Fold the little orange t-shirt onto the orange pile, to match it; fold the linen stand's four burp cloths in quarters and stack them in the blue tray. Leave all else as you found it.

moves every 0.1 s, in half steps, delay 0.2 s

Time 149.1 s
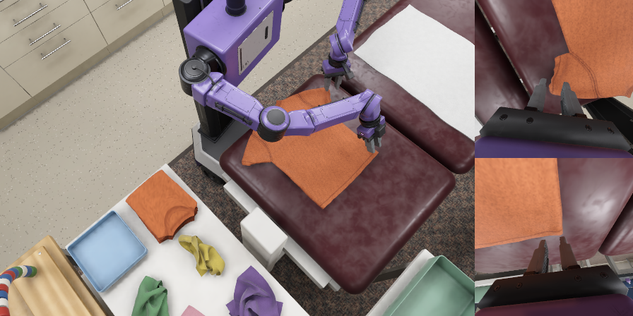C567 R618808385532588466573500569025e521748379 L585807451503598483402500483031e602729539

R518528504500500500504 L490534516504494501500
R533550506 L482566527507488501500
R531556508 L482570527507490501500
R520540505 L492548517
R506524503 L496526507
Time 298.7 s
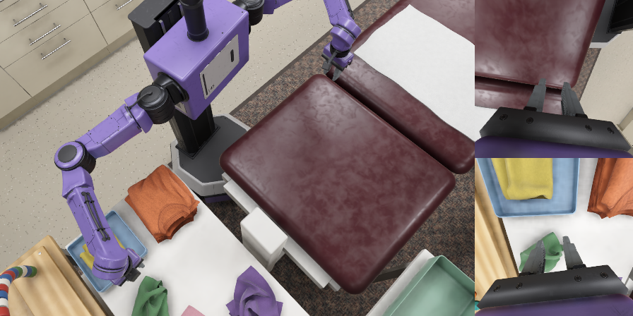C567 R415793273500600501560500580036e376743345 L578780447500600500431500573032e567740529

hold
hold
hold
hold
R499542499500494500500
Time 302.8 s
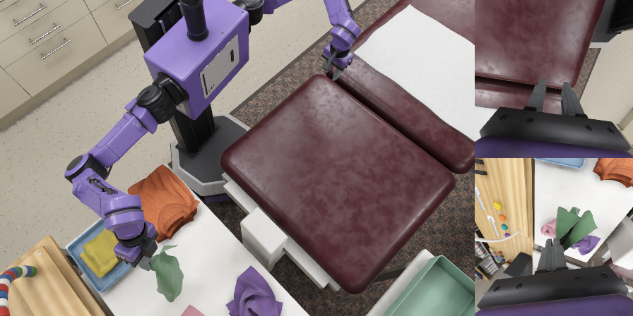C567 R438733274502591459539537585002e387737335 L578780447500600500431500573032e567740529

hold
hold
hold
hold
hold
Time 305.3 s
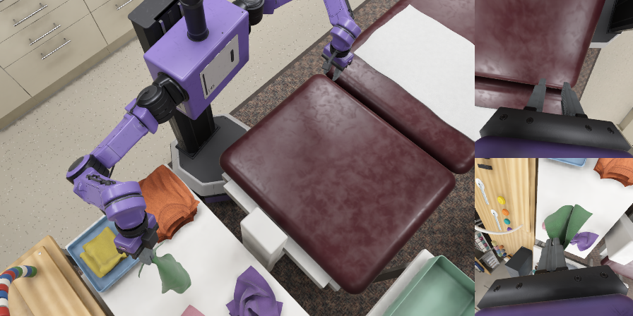C567 R439730274502591458537538585002e388737334 L578780447500600500431500573032e567740529

hold
hold
hold
hold
hold
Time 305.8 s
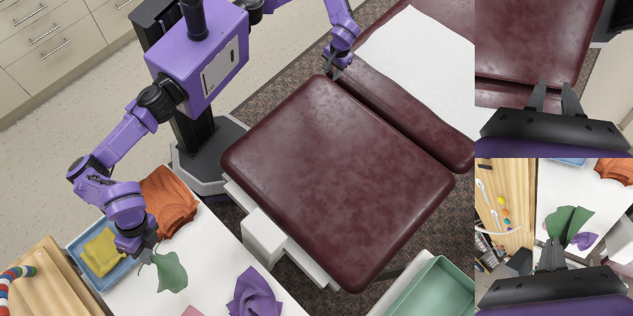C567 R439730274502591458537538585002e388737334 L578780447500600500431500573032e567740529

hold
hold
hold
hold
hold
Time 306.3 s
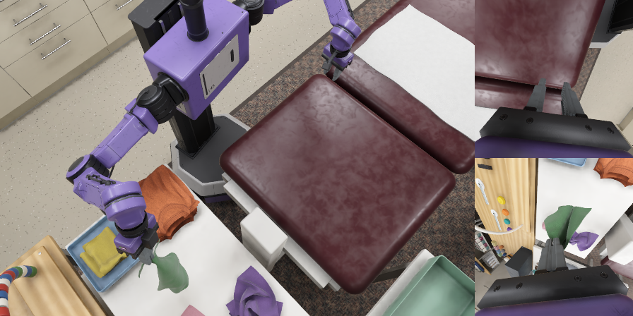C567 R439730274502591458537538585002e388737334 L578780447500600500431500573032e567740529

hold
hold
hold
hold
hold
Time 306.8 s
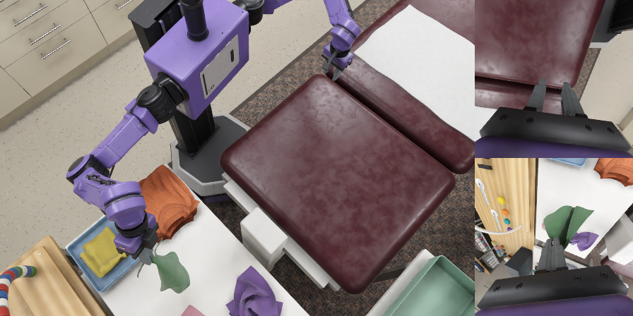C567 R439730274502591458537538585002e388737334 L578780447500600500431500573032e567740529

hold
hold
hold
hold
hold
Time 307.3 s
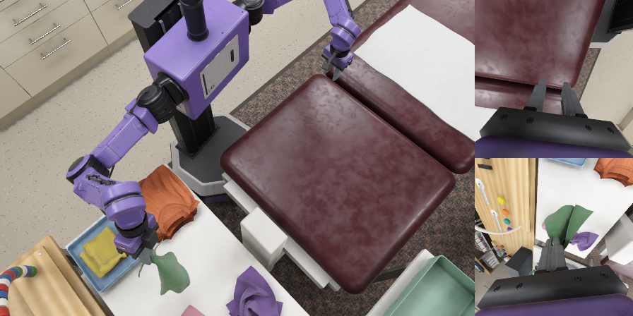C567 R439730274502591458537538585002e388737334 L578780447500600500431500573032e567740529

hold
hold
hold
hold
hold
hold
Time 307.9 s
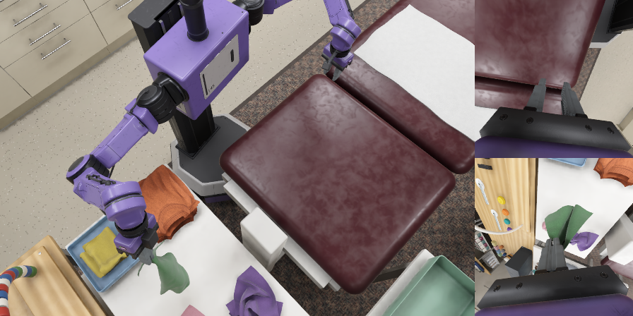C567 R439730274502591458537538585002e388737334 L578780447500600500431500573032e567740529

hold
hold
hold
hold
hold
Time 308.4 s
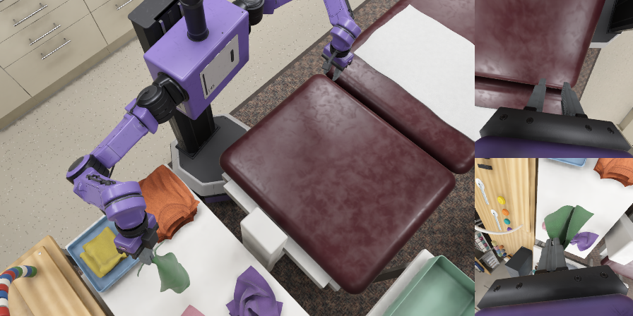C567 R439730274502591458537538585002e388737334 L578780447500600500431500573032e567740529

hold
hold
R519498529494490500500
R539496557489482500500
R553492581486474500500
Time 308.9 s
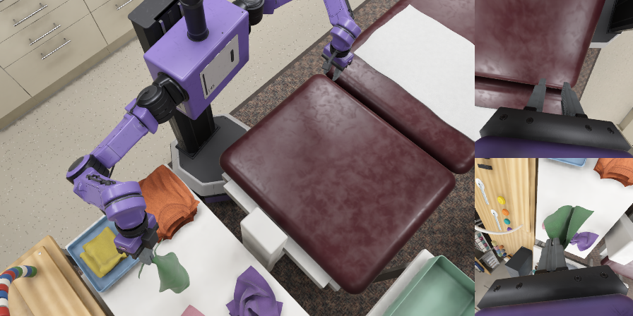C567 R439730275502591458537538585002e388737334 L578780447500600500431500573032e567740529

R557492588486472500500
R560492588486470500500
R560494588486472500500
R558494586486472500500
R560494588487472502500
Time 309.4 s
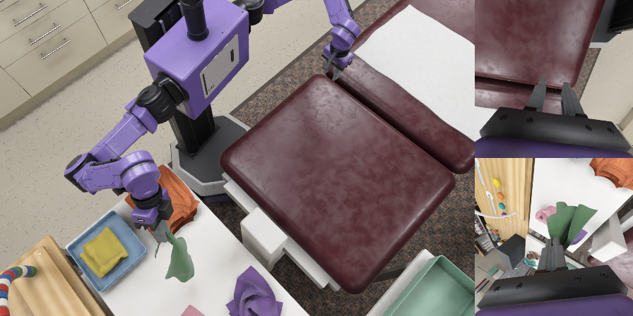C567 R450728291511586450521548585002e385738336 L578780447500600500431500573032e567740529

R567494592493470499500
R574496593498468496500
R579498597504466493500
R580500596505466491500
R580500599505468491500
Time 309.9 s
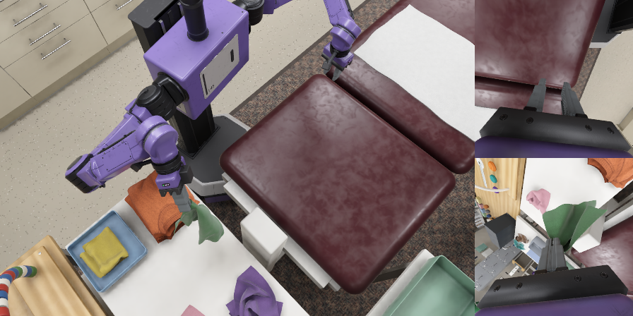C567 R464727310522582447503554584002e389736334 L578780447500600500431500573032e567740529

R580500599507468493500
R581500600507468493500
R583500596506468494500 L500500506
R591502581506470497500e577470471 L501500531500496500500
R602506564507476501500 L501500559500492500500
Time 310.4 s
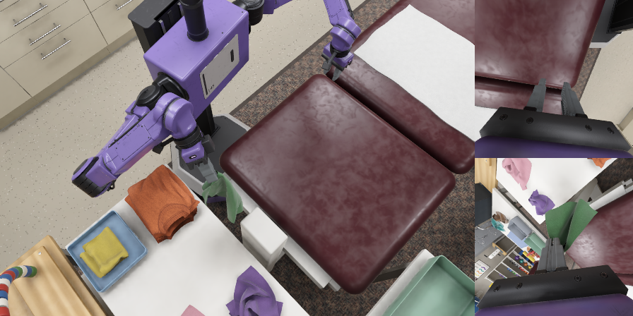C567 R481727330538582457486551585002e398730329 L578780447500600500431500573032e566740529

R610510553509480505500 L502500582500490500500
R614512548509482508500 L503500589500490500500
R614512546507482510500 L502500590500488500500
R614512543507480510500e620482493 L502500590500488500500
R614512543506480508500e619488500 L501500592501488501500
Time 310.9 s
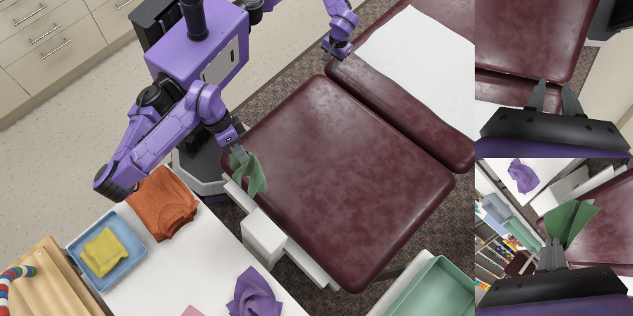C567 R503729343541585468470546584002e420723324 L579780461500600500427500569032e556739543

R613510544507482507500e620496507 L502500590501488501500
R614510546507482507500 L502500590501488501500
R611512543506484508500 L500500586500488500500
R601512530502486507500 L500500561
R587510516499488504500
